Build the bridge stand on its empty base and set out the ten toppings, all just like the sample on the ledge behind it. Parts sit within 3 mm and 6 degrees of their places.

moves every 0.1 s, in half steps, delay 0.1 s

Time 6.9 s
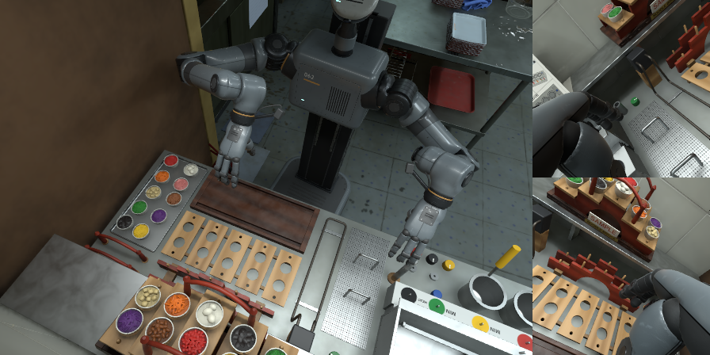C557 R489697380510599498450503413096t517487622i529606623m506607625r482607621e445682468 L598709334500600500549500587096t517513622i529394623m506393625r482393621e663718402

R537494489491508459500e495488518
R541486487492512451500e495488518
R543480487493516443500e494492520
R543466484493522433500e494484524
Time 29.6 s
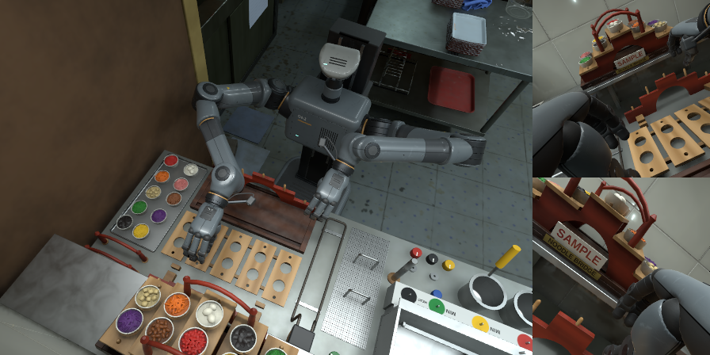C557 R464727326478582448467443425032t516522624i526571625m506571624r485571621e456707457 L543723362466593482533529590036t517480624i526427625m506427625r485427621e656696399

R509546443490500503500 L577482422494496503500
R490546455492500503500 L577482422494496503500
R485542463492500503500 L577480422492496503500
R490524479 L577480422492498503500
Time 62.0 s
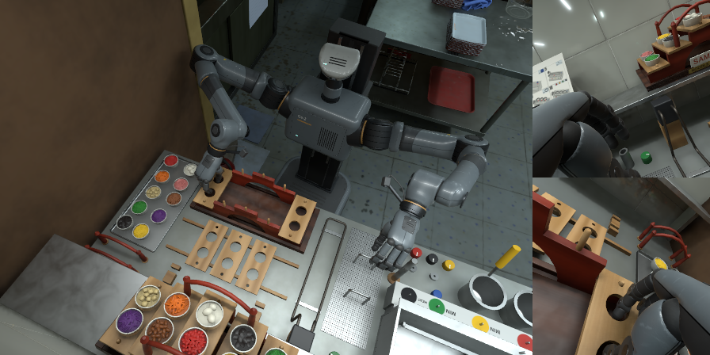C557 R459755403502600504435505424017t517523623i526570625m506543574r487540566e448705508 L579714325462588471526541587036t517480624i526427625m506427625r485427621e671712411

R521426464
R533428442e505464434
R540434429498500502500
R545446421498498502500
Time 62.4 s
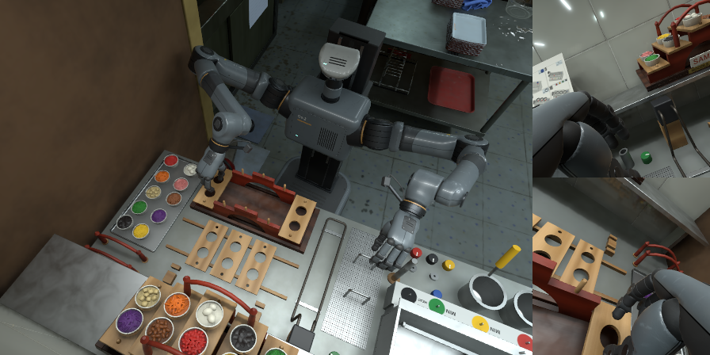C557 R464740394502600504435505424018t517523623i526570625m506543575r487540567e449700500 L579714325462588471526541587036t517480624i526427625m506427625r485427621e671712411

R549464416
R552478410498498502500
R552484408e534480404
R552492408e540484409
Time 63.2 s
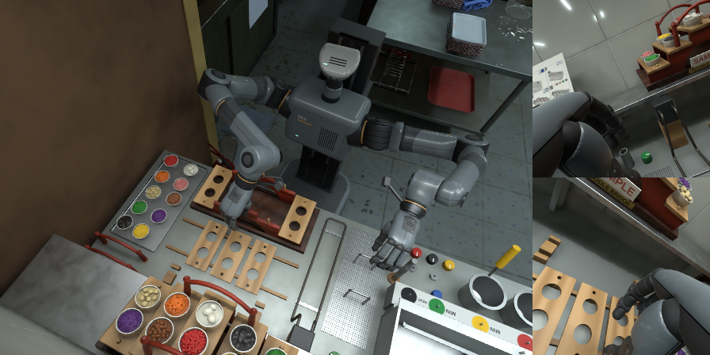C557 R486735356500600503436502423018t517523623i526570625m506543575r487540567e462693460 L579714325462588471526541587036t517480624i526427625m506427625r485427621e671712411

R535576435496498502500
R533580437
R533582439
R528578448
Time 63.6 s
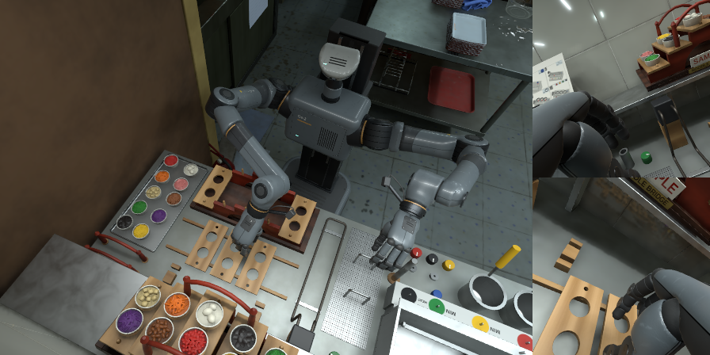C557 R494752341500600502437501422018t517523623i526570625m506543575r487540567e470700445 L579714325462588471526541587036t517480624i526427625m506427625r485427621e671712411

R517568463e523530468
R508548481
R502522494
hold
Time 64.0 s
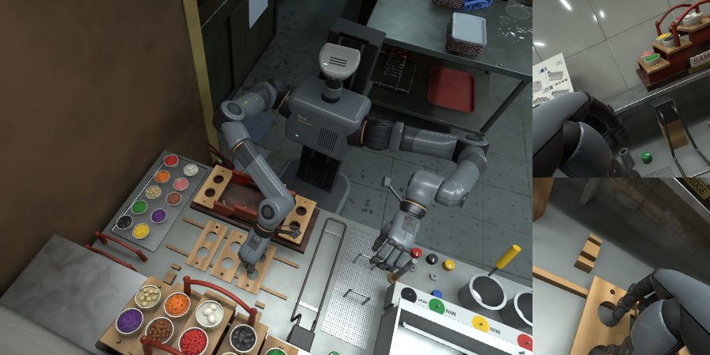C557 R498764334499600502437501422018t517523623i526570625m506543575r487540567e475706437 L579714324462588471526541587036t517480624i526427625m506427625r485427621e671712411

hold
hold
R498514500t500505500i500496500
R498528500498500502500
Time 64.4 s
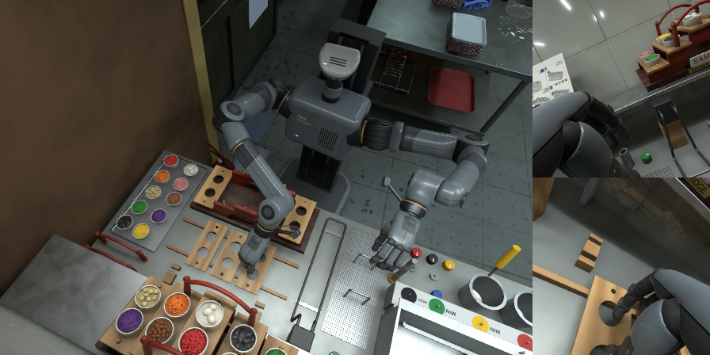C557 R498764334499600501437500422017t517523623i526570625m506543575r487540567e475707437 L579714325462588471526541587036t517480624i526427625m506427625r485427621e671712411

R498530500i500496500
R500522500t500504500i500496500
R500512500t500499500i500496500
Rt500498500i500498500
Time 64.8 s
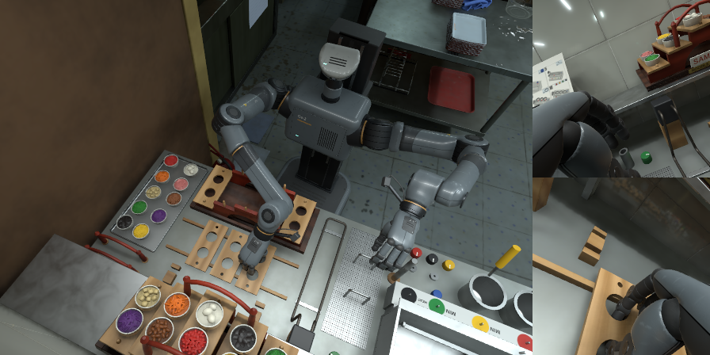C557 R498770334499600500437499422010t517528624i525565625m506543575r487540567e475709436 L579714325462588471526541587036t517480624i526427625m506427625r485427621e671712411

Rt501503499i500497499m500500499r500500499
Rt501506499i500496499m500500497r500500497
R500492500i500496499
R500482500m500500497r500500497
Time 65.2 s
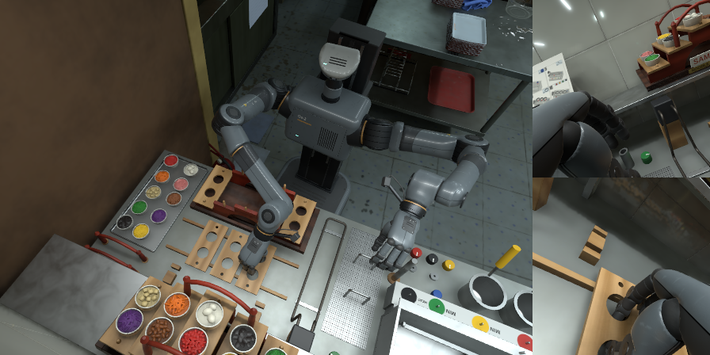C557 R498770334499600500437499422010t517528623i525564625m506544573r487540565e475709436 L579714325462588471526541587036t517480624i526427625m506427625r485427621e671712411

R500468500i499495498m500500497r500500497
R500460502m500500497r500500497
R500472502m500500497
R500490500r500501498
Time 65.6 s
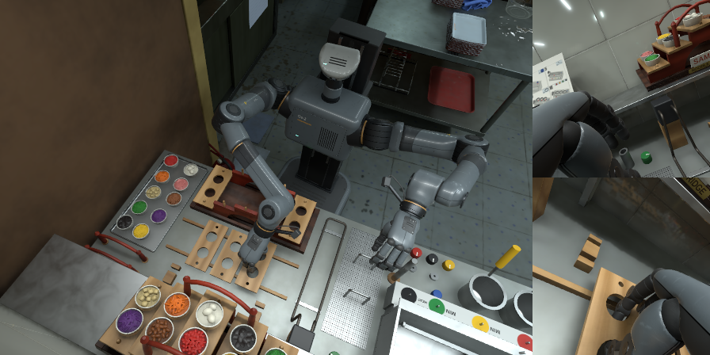C557 R498763334499600500437499422009t517528623i525563624m506544569r487540561e475707437 L579714325462588471526541587036t517480624i526427625m506427625r485427621e671712411

hold
hold
R500472500e503484506
R500444502e507472507
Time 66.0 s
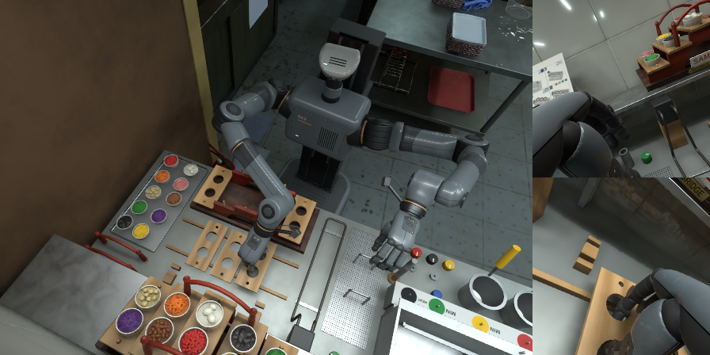C557 R498763334499600500437499422009t517528623i525563624m506544568r487541560e475707437 L579714324462588471526541587036t517480624i526427625m506427625r485427621e671712411

R500418502e511468509
R502408502e513468509
R505406512e509466513
R511414531e500462522
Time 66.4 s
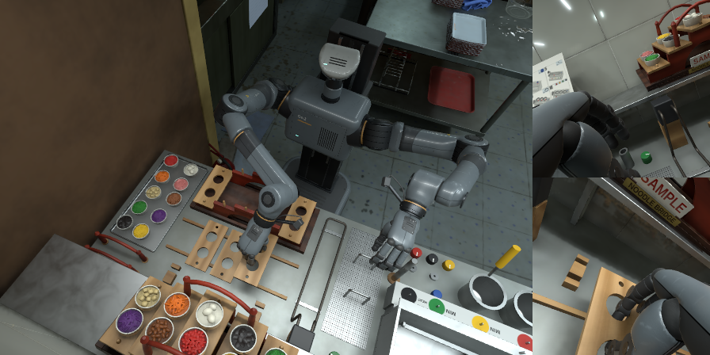C557 R498745335499600500437499422009t517528623i525563624m506544568r487541560e477700439 L579714324462588471526541587036t517480624i526427625m506427625r485427621e671712411

R521438558500500498500e483462539
R531462581e470466550
R534474593e468470554
R536478595502502498500e472472552
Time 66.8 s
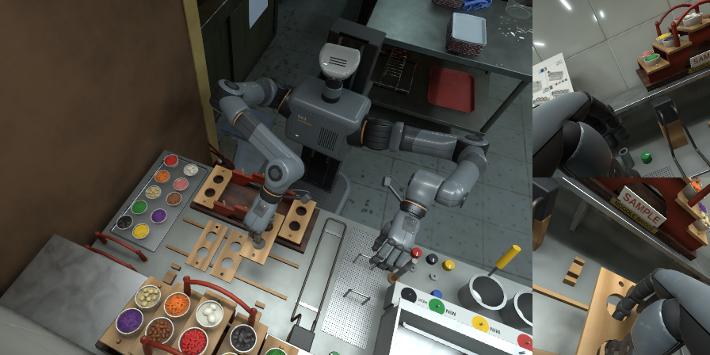C557 R503733348500600499437499422009t517528623i525563624m506544568r487541560e474693447 L579714325462588471526541587036t517480624i526427625m506427625r485427621e672712411

R536478593e476474550
R537482591502500496500e480478549
R535496589
R529516581
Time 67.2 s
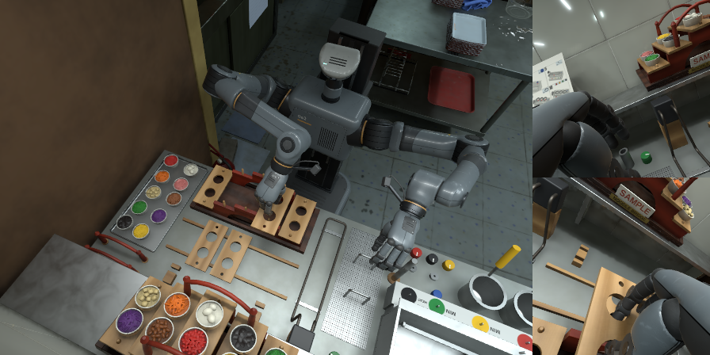C557 R512729371501600499437500422009t517528623i525563624m506544568r487541560e467686461 L579714325462588471526541587036t517480624i526427625m506427625r485427621e671712411

R522536554
R512548529502500498500
R505534510
R500512502
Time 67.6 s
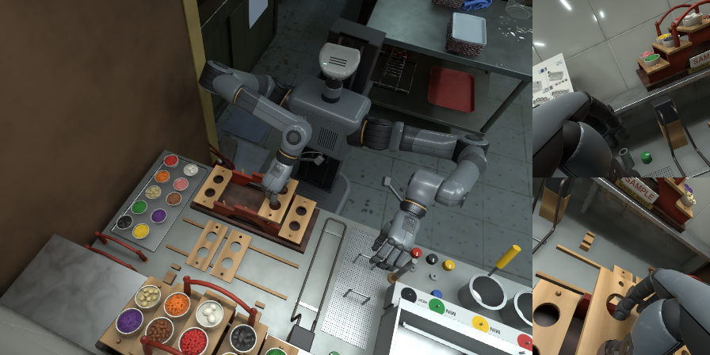C557 R515736379502600500437501422009t517528623i525563624m506544568r487541560e464687463 L579714325462588471526541587036t517480624i526427625m506427625r485427621e671712411

hold
hold
R500506500499502492500
R498514500497502486500
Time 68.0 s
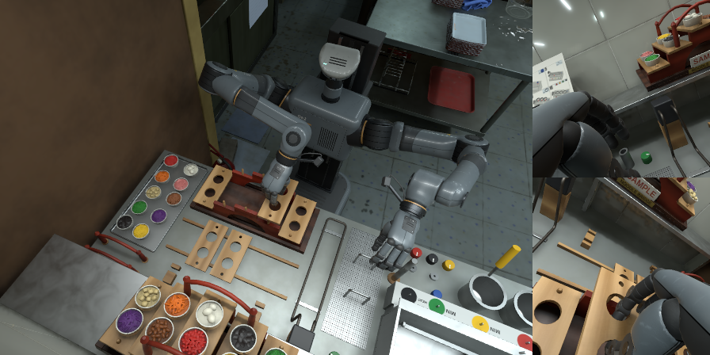C557 R515737379503600500437502423009t517528623i525563624m506544568r487541560e464688463 L579714325462588471526541587036t517480624i526427625m506427625r485427621e671712411

R494516502497502486500
R494516503495500488500
R496514504
R496512502500500500500
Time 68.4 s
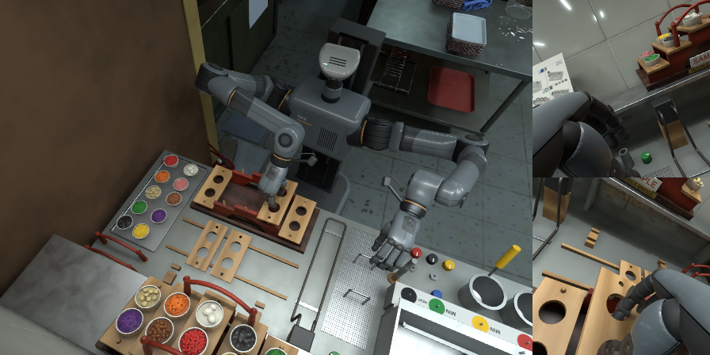C557 R514740379513599497436506423009t517528623i525563624m506544568r487541560e460691466 L579714325462588471526541587036t517480624i526427625m506427625r485427621e671712411

R500510500503500506500e509492493
R502512498505500512500t500505499i500496500m500501499
R502516500507500515500
R502522500505500512500
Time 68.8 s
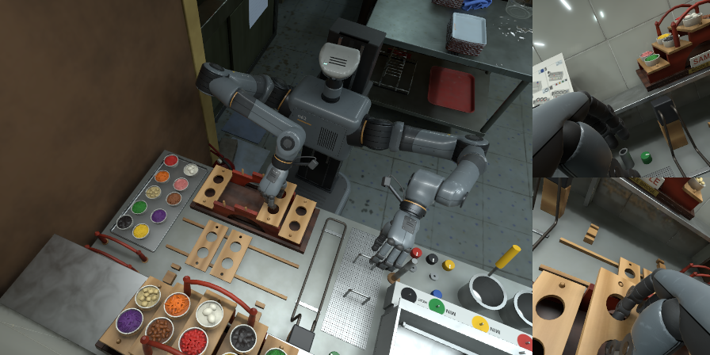C557 R514743379507600500436504423009t516528623i525564625m506544567r487541560e461690465 L579714325462588471526541587036t517480624i526427625m506427625r485427621e672712411

R500524500
R500524500502500502500t501506499i500494498
R500516500
R500510500
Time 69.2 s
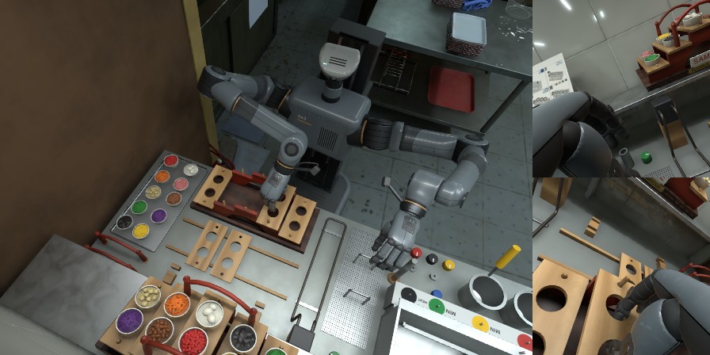C557 R514748379502600502436503423009t516528623i525563625m506545567r487541560e462691461 L579714325462588471526541587036t517480624i526427625m506427625r485427621e672712411

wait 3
Rt501503499i500498499
Rt500499500i500499500
Ri500501500
Rt500498500i500501500
Rt500498500i500502500
Rt500497500i500503500
Rt500496500i500505500m500499503r500499503
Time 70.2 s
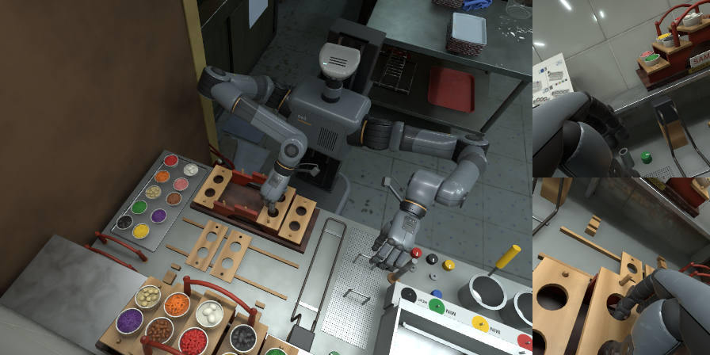C557 R514749379503600502436503423013t516526624i525565625m506545567r487541560e462691461 L579714325462588471526541587036t517480624i526427625m506427625r485427621e672712411

Rt501497500m500499505r500499505
Rm500500506r500499505
Rm500500505r500500504
R500484500
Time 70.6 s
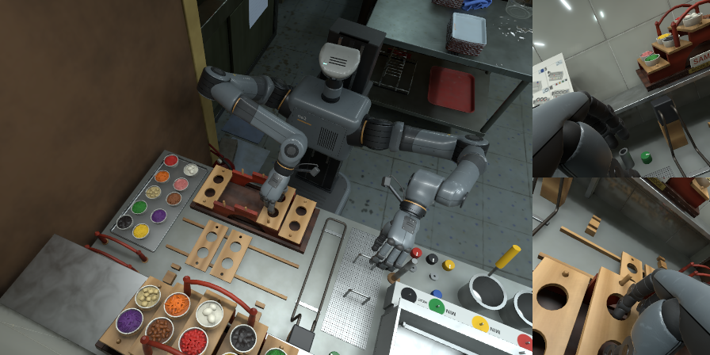C557 R514749379503600502436503423018t516523624i526570625m506544572r487540564e462691461 L579714325462588471526541587036t517480624i526427625m506427625r485427621e672712411

R500458500
R494432498r500500501
R483414493e508476519
R457422480e502482520
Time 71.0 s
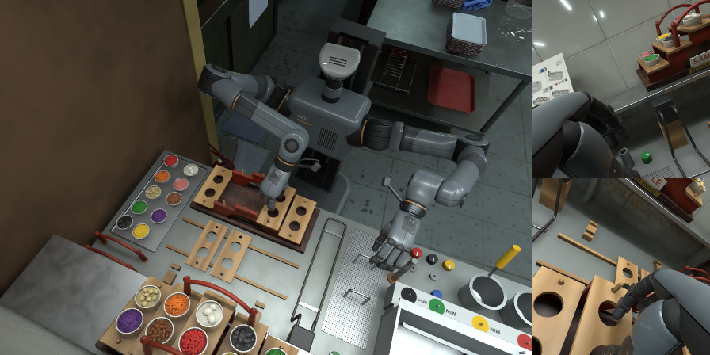C557 R514741379503600502436503423018t517523623i526570625m506544574r487540566e463689462 L579714325462588471526541587036t517480624i526427625m506427625r485427621e672712411

R429452466502500500500e493500515
R407476456
R399490454502498500500
R401502454502498500500
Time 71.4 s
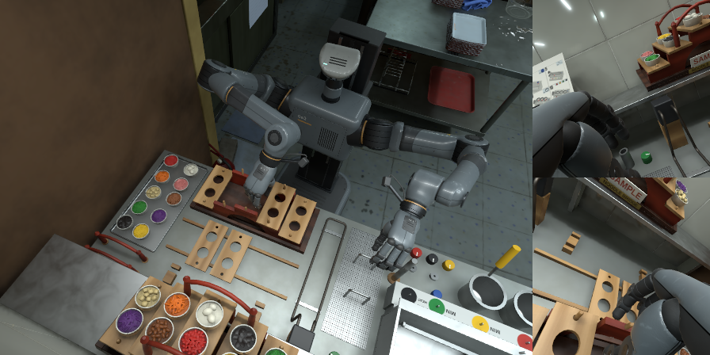C557 R500729372503600503436504423018t517523623i526570625m506544574r487540567e462689466 L579714325462588471526541587036t517480624i526427625m506427625r485427621e671712411

R405516456502500500500
R409532458502500502500e489522491
R413550461e489524491
R423566464500500500500
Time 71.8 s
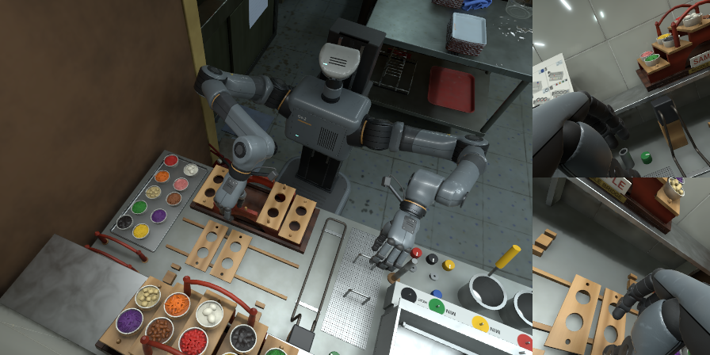C557 R479732363502600506437506423018t517523623i526570625m506544574r487540567e459694464 L579714325462588471526541587036t517480624i526427625m506427625r485427621e671712411

R434580469500500500500
R442588473
R446590475500498500500
R456584478e493532485
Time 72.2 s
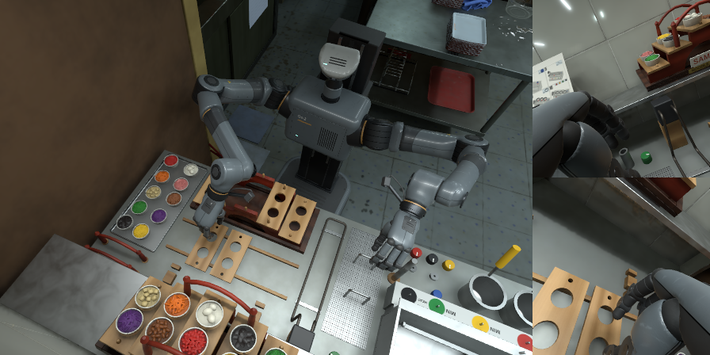C557 R464748356502600507437507423018t517523623i526570625m506544574r487540567e456702461 L579714325462588471526541587036t517480624i526427625m506427625r485427621e671712411

R469572483
R485548491
R494522500
R498504502500500502500
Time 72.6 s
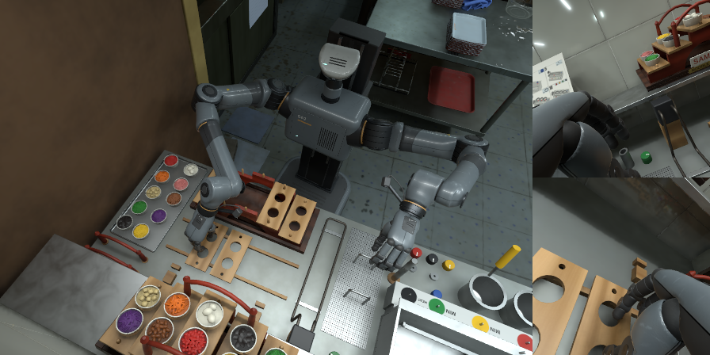C557 R456764352502600507438507422018t517523623i526570625m506544574r487540567e454708459 L579714324462588471526541587036t517480624i526427625m506427625r485427621e671712411

hold
hold
R502514498t500505500i500496500
R502528498
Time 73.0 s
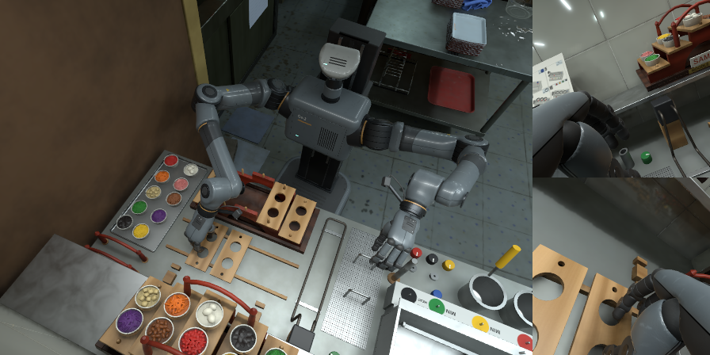C557 R456764352502600507437507422018t517523623i526570625m506544574r487540567e454708459 L579714325462588471526541587036t517480624i526427625m506427625r485427621e671712411

R502530500t500505500i500496500
R500522500t500504500i500495500
R500512500t500499500
Ri500498500
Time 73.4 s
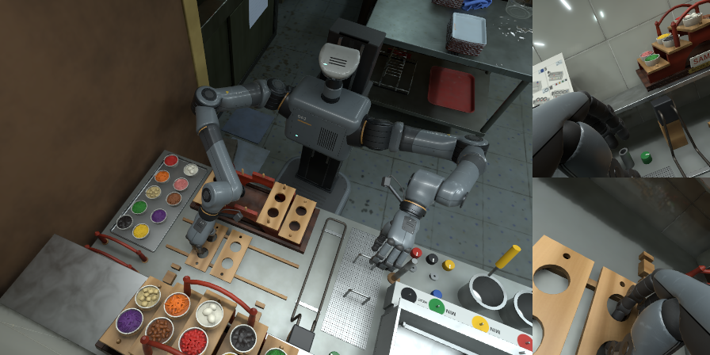C557 R456770352502600507437507422011t517528624i525565625m506544574r487540567e454711458 L579714325462588471526541587036t517480624i526427625m506427625r485427621e671712411

Rt501504499i500497499r500500499
R502498502t501506499i500496499m500500497r500500497
R502492502t501507499i500496499
R500482500t500505499m500500497r500500497
